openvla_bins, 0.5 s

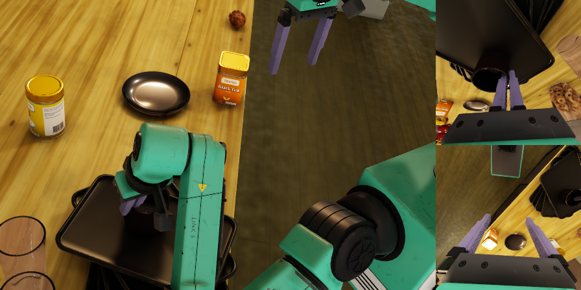R 137 -151 915, -16 72 67, -85 25 -47, 80. L -155 109 877, -33 45 83, -84 25 -47, 5. Camera 1729, 16 -72 -68

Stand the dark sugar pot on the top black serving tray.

128 128 128 128 128 128 255 128 129 128 128 128 128 113
